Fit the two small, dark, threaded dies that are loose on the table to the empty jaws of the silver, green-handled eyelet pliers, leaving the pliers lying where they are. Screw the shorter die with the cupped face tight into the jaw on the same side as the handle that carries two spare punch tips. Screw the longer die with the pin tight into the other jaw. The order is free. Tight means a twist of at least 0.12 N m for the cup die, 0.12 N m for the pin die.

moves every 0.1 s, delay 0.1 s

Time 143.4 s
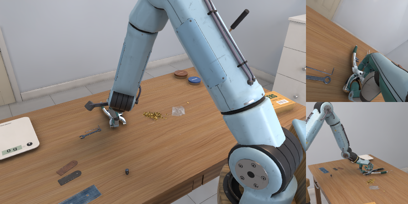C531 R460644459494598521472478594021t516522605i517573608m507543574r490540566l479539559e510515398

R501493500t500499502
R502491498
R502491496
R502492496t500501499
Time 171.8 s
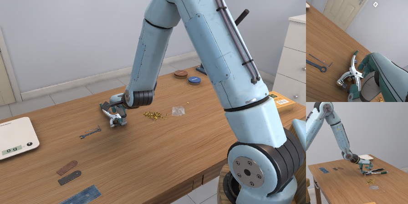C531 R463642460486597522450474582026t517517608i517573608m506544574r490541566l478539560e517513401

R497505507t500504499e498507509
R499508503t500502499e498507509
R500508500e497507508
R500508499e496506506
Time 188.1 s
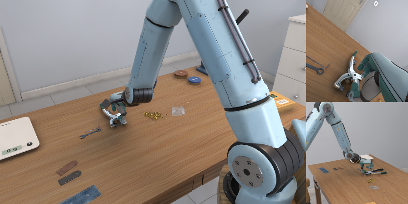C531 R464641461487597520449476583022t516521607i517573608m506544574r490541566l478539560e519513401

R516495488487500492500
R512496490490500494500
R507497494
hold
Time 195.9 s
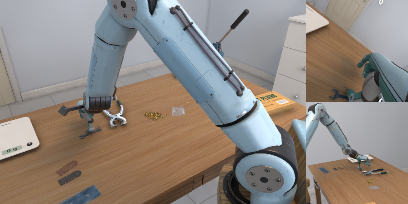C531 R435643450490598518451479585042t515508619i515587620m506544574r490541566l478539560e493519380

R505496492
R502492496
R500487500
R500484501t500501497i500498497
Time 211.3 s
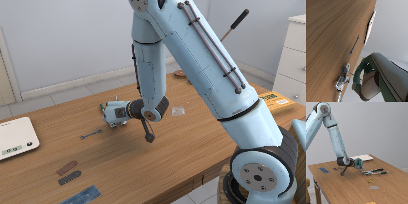C531 R461636454474547584405504468000t518540606i520551608m506545564r490542558l478541552e501518391

R502499496
R501501497
R501502498
hold
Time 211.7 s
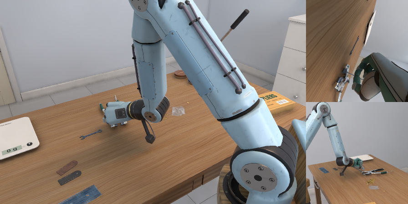C531 R461636453474547584405504468000t518540606i520551608m506545564r490542558l478541552e501518391

R501501499
hold
hold
Rt501503499i500496497r499501500
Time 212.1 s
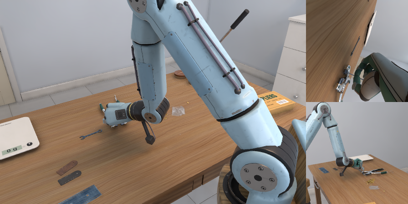C531 R461637453474547584405504468000t518540606i520551608m506545564r490542558l478541552e501518391

hold
hold
R500499500
R500499502
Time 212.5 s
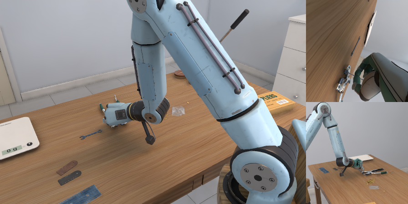C531 R461637453474547584405504468000t518540606i519551608m506545564r490542558l478541552e501518391

R499499503
R499500503
R499500503
R500500503
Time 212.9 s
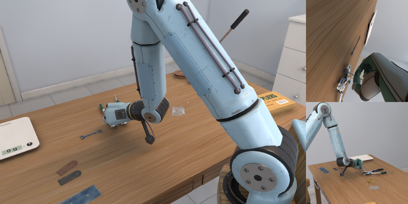C531 R461637454474547584405504468000t518540606i519551608m506545564r490542558l478541552e500519391

R500500504499500500500
R500501504498500499500
R499501504496500498500
R499502504494500498500
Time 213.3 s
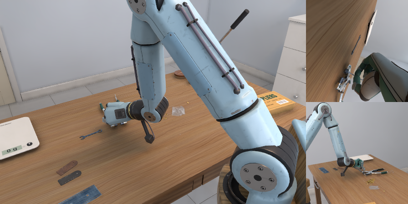C531 R461638455474548584405504468000t518540606i519551608m506545564r490542558l478541552e500519392

R499502504492500498500
R500502504492501498500
R500502504492500497500
R500502503492500497500
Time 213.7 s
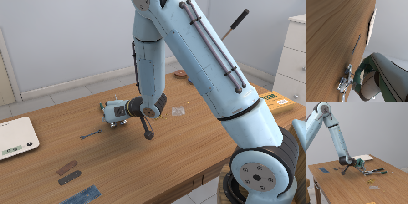C531 R460639456475555580405504468000t518540606i519552608m506545564r490542558l478541552e503517393

R500502503
hold
hold
hold
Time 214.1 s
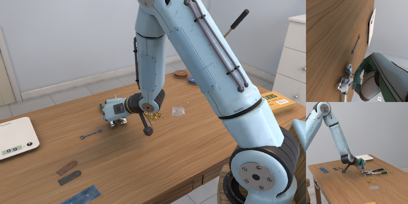C531 R460639457476560576405504468000t518540606i519552607m506545564r490542558l478541552e505516393

R501502501498500499500
R501502502497500499500
R501503502496500499500
R500503502496500499500
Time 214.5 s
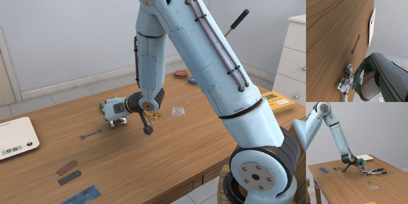C531 R460639457477562575406504467000t518540606i519552607m506545564r490542558l478541552e506516393

hold
R500502501498500499500
hold
hold
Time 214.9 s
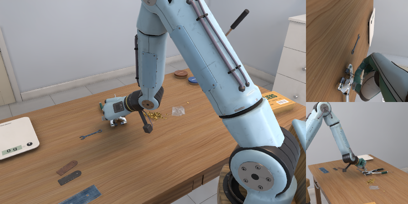C531 R460640457477565573406504467000t517540605i519552607m506545564r490542558l478541552e507516394

hold
R501501500
R502500499
R502499498
R502498497
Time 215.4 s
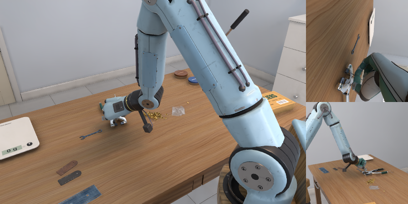C531 R460640457477565572406504467000t517540605i519552607m506545564r490542558l478541552e507515394

R501497498
R500496499
R500495501
R500494502
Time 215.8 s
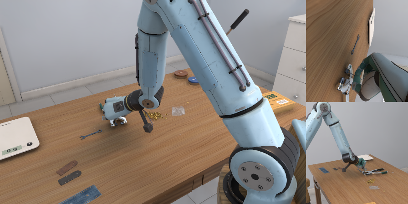C531 R460639457478565572406504467000t518540606i519552608m506545564r490542558l478541552e507515393

R500493503
R499492503
R499491502
R500489502
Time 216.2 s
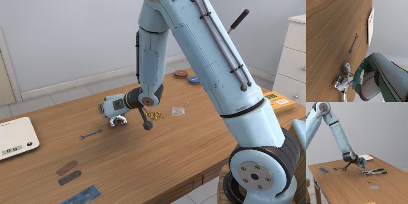C531 R460637458478565572406504467000t518540606i519552608m506545564r490542558l478541552e508514393

R500488501
R501487500
R500490499
hold
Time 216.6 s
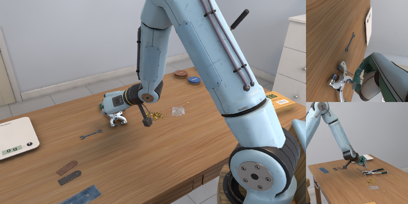C531 R460634458478565572406504467000t518540606i519552608m506545564r490542558l478541552e510512392

hold
hold
hold
R502499499499504500500
R503499499497508500500
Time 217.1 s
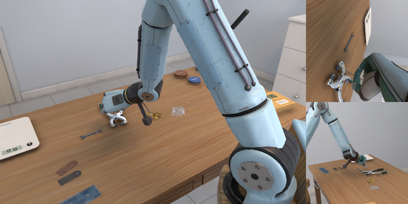C531 R460633458478565572406504467000t518540606i519552608m506545564r490542558l478541552e511511391

R504498499494514500500
R505498499492518500500
R506498498491521500500
R507499498490522501500
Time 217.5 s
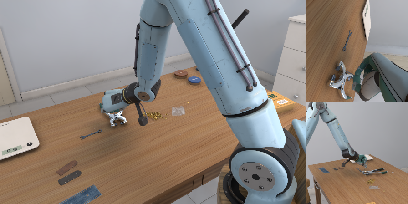C531 R461633458488570571402502482000t518540606i519552608m506545564r490542558l478541552e511510389

R507498498490522501500
R507498499490522502500
R507498499491522502500
R507499499491522503500
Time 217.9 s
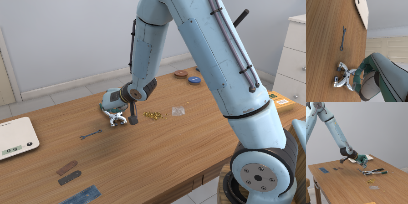C531 R464633458504578563400500506000t518540606i519552608m506545564r490542558l478541552e511509384

R507499499491522503500
R507499499491522504500
R508498499492522505500
R508498499492522505500
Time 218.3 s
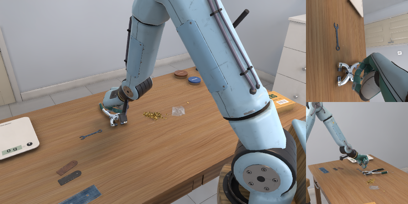C531 R466634457515584552405498530000t518540606i519552608m506545564r490542558l478541552e509508380

R508499499492522506500
R508499500492522506500
R509499500493522506500
R508499499494522507500
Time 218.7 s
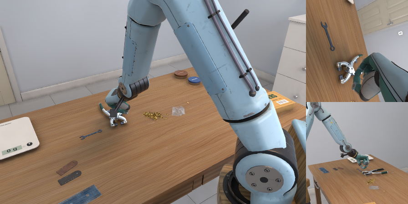C531 R469634457521589540415496553000t518540606i519552608m506545564r490542558l478541552e507508377

R509499499494522507500
R509499500495522508500
R509498500495522508500
R509499500495521508500
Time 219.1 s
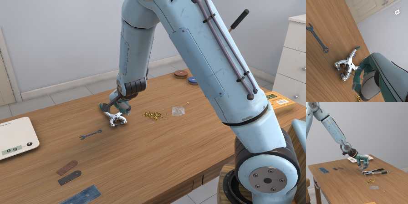C531 R472634456522593528431494572000t518540606i519552608m506545564r490542558l478541552e504509372

R509499499496521509500
R510499499497521509500
R509499499498518508500
R507499499498515506500
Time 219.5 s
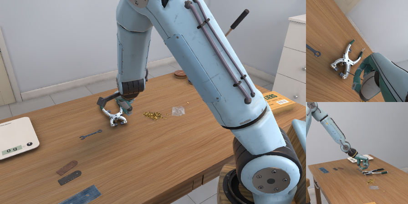C531 R474634456518596519451492587000t518540606i519552608m506545564r490542558l478541552e501511368

hold
hold
hold
hold
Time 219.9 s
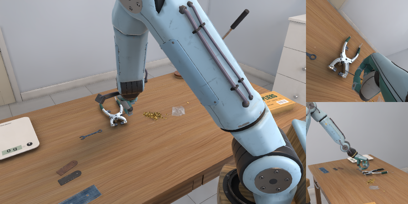C531 R475634456516597516460491591000t518540606i519552608m506545564r490542558l478541552e498512366

hold
R501499498500504499500
R501499497500508497500
R500499495500514494500
R499498495501518492500
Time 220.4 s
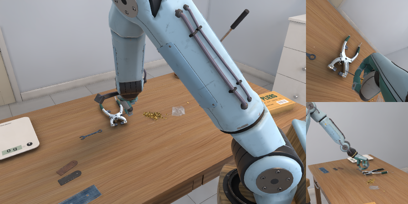C531 R476635455517597515463492593000t518540606i519552608m506545564r490542558l478541552e495514362

R497496494501521491500e426587421
R496494494502522491500e435596430
R497493493501523491500e448595446
R498495493500523490500e458591463
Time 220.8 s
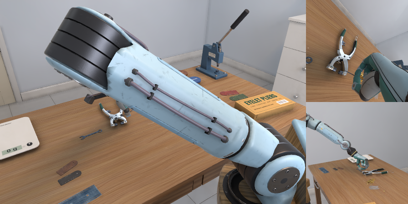C531 R476634454529595510483495598000t518540606i519552608m506545564r490542558l478541552e473537340

R499496494499523490500e468579481
R499498494498523490500e475568496
R500498495497523491500e481555505
R500498494496523491500e485544513
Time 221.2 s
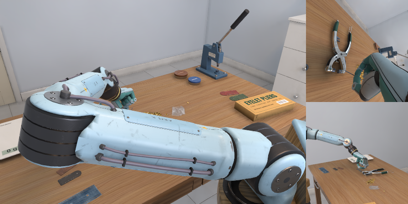C531 R475633451540592501508495600000t518540606i519552608m506545564r490542558l478541552e461564330

R501498495496523491500
R501498495495523491500
R501499495495523491500
R501499496494523492500
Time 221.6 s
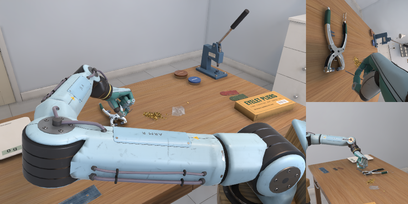C531 R475633449547587486532497595000t518540606i519552608m506545564r490542558l478541552e456577335

R501500496493523493500
R501500496493523493500
R501500496492523494500
R501500495492523494500e498510539
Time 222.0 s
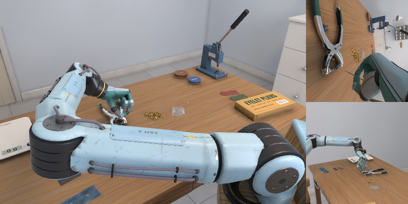C531 R475633447549581468555500583000t518540606i519552608m506545564r490542558l478541552e454582345

R502499495492523495500e499509540
R502500495492522495500
R502500496492519496500
R502499497493516497500
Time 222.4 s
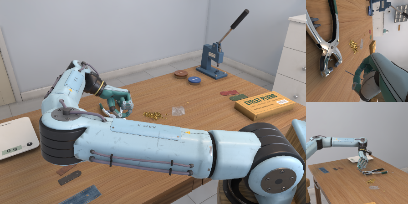C531 R475633445543575450575502567000t518540606i519552608m506545564r490542558l478541552e454585357

hold
hold
R501499499499502500500
hold
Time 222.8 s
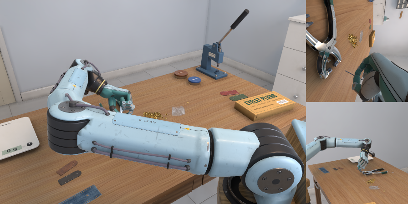C531 R475633444538571440583503556000t518540606i519552608m506545564r490542558l478541552e454585365

hold
hold
R499502501501500500500
R498505503503501500500
R498507504504501500500
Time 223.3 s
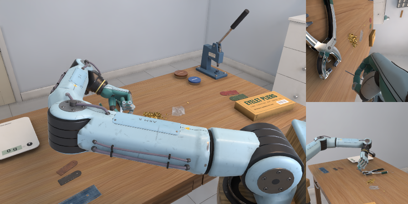C531 R475633444537570439583503555000t518540606i519552608m506545564r490542558l478541552e454585365

R498507505504502500500
R497507505504501500500
R497507505504501501500
R498505503
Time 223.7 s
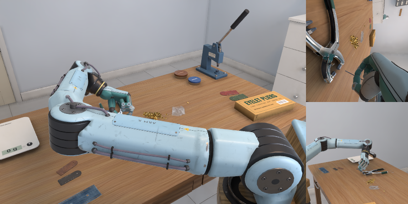C531 R474635446536573442584501554000t518540606i519552608m506545564r490542558l478541552e454587366

hold
hold
hold
R501500501
R500500502
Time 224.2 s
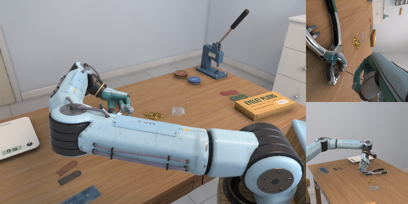C531 R474637446535574443585500553000t518540606i519552608m506545564r490542558l478541552e454588366

hold
R500500501
R500500501
R500501501
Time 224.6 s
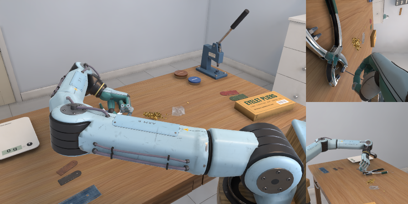C531 R474637447535574443585500553000t518540606i519552608m506545564r490542558l478541552e454588367

hold
R500501500
R500500500
R500500501
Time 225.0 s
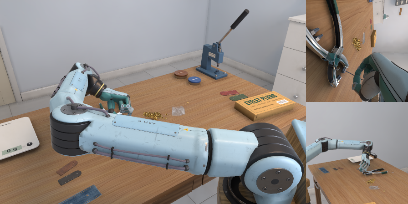C531 R473638447535574443585500553000t518540606i519552608m506545564r490542558l478541552e454589367

hold
hold
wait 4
R500500500
hold
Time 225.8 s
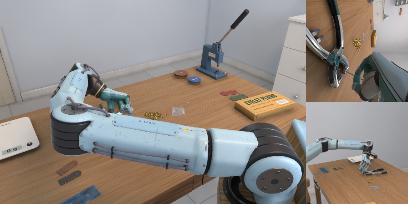C531 R473638448535574443585500553000t518540606i519552608m506545564r490542558l478541552e454589368

R500501500
R500501500
R500501501
hold
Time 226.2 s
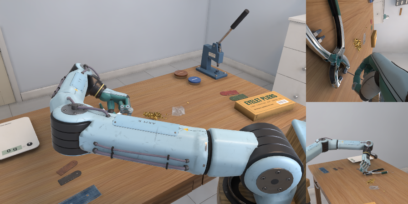C531 R473639448535574443585500553000t518540606i519552608m506545564r490542558l478541552e454589368

hold
hold
R501499498502500501500t500502500i501495497
R502500497504500502500
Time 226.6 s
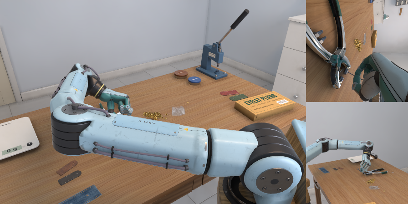C531 R473639448535574443585500553000t518540606i519552608m506545564r490542558l478541552e454589368

R503501496506500503500
R503501496507500504500
R503501496507500505500e498502485
R502502496507500505500e498503485
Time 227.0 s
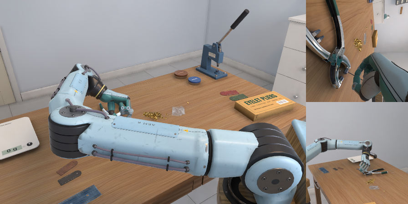C531 R473640448533578447585500553000t517540606i519551608m506545564r490542558l478541552e454589365

R503502496507500505500e498503485
R503502496508500504500e499499484
R502502496508500504500e499500483
R503503496507500504500
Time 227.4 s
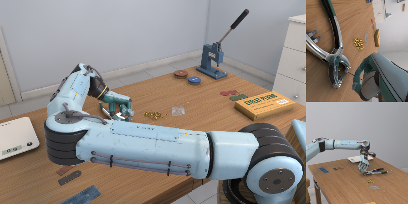C531 R474641447529584454585500553000t517540606i519551608m506545564r490542558l478541552e453589360

R502504497507500505500
R502504497507500505500
R502504497507500505500
R502504497507500504500
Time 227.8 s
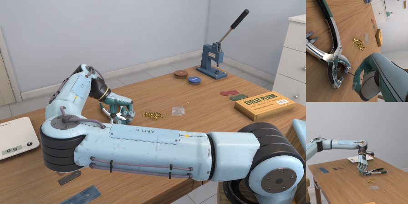C531 R474642446524589461585500553000t517540606i519551608m506545564r490542558l478541552e453589355

R502503498505500503500
hold
hold
hold
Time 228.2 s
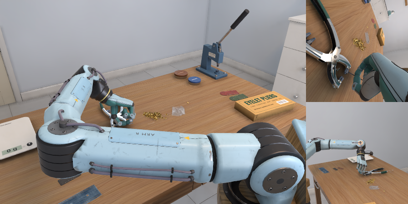C531 R474643446521592467585500553000t517540606i519551608m506545564r490542558l478541552e453589352

R500500500
R500499500
R500498501
R499497501
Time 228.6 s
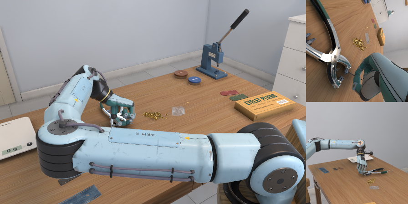C531 R474643446521592467585500553000t517540606i519551608m506545564r490542558l478541552e453589352

R499496501
R499496501
R501496500
R502496499
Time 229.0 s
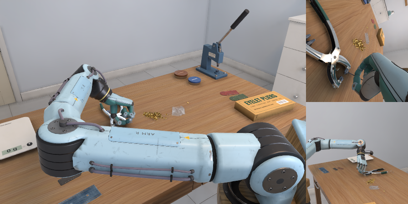C531 R474642447521592467585500553000t517540606i519551608m506545564r490542558l478541552e453588352

R503495497
R503495496
R503495495
R503494495
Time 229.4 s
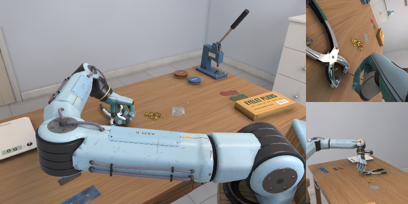C531 R474641446521592467585500553000t517540606i519551608m506545564r490542558l478541552e453588351

R503492495
R503491496
R502489497
R502488499
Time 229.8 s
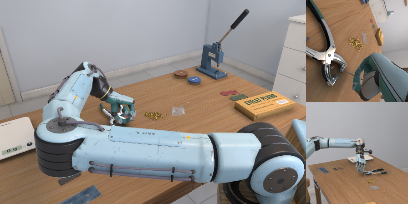C531 R475639445521592467585500553000t517540606i519551608m506545564r490542558l478541552e453586350

hold
R501494500
hold
hold
